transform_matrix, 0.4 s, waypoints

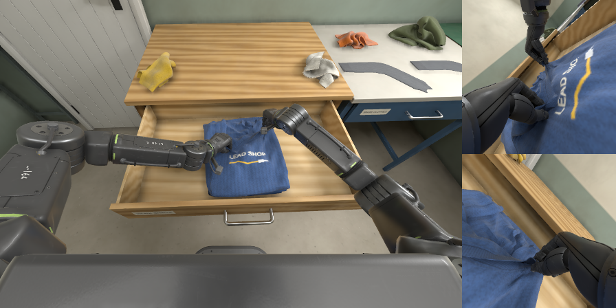R 601 -139 93, 14 3 -99, 96 23 14, 0, tips 12 34 105, 18 45 106, 4 36 105, -11 38 102, -24 40 92. L 513 10 65, 28 -21 -94, -75 56 -35, 0, tips 13 -30 106, 19 -43 106, 4 -43 108, -11 -39 103, -23 -40 92. Base. Head 0 57. Camera 123 0 638, 54 0 -84, 0 -100 0
right matrix: -0.236 0.962 0.136 0.601 0.972 0.234 0.034 -0.139 0.001 0.140 -0.990 0.093; gripper: 0.000; thumb: 0.012 0.034 0.105; index: 0.018 0.045 0.106; middle: 0.004 0.036 0.105; ring: -0.011 0.038 0.102; little: -0.024 0.040 0.092
left matrix: -0.596 -0.753 0.277 0.513 -0.803 0.559 -0.207 0.010 0.001 -0.346 -0.938 0.065; gripper: 0.000; thumb: 0.013 -0.030 0.106; index: 0.019 -0.043 0.106; middle: 0.004 -0.043 0.108; ring: -0.011 -0.039 0.103; little: -0.023 -0.040 0.092
base: 0.000 0.000 0.000
head: 0.000 1.001

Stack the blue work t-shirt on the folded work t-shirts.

right matrix: -0.243 0.961 0.131 0.601 0.970 0.241 0.031 -0.139 -0.002 0.135 -0.991 0.093; thumb: 0.014 0.049 0.100; index: 0.017 0.036 0.103; middle: 0.004 0.036 0.104; ring: -0.011 0.039 0.102; little: -0.023 0.041 0.092
left matrix: -0.593 -0.760 0.267 0.515 -0.805 0.559 -0.196 0.008 0.000 -0.331 -0.943 0.065; thumb: 0.014 -0.047 0.101; index: 0.017 -0.034 0.103; middle: 0.004 -0.036 0.104; ring: -0.011 -0.039 0.102; little: -0.023 -0.041 0.092
